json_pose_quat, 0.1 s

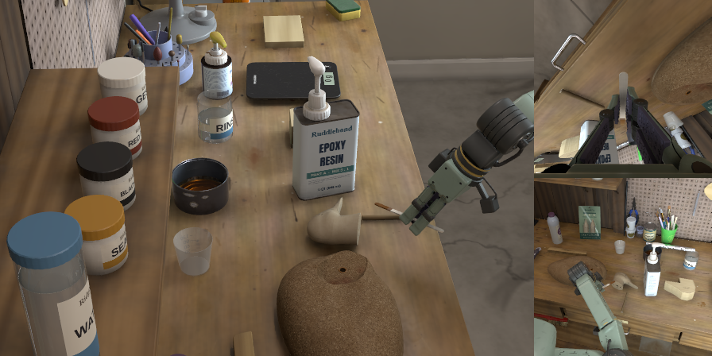R 611 -172 994, 47 -15 -87, 65 73 22, 8. Base. Camera 952 1031 1980, -5 -80 -59, -100 7 0
{"arm": {"position": [0.611, -0.172, 0.994], "rotation": [0.255, 0.366, 0.895, 0.018], "gripper": 0.008}, "base": [0.000, 0.000, 0.000]}

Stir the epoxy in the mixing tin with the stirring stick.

{"arm": {"position": [0.580, -0.177, 0.986], "rotation": [0.236, 0.251, 0.939, 0.012], "gripper": 0.000}}
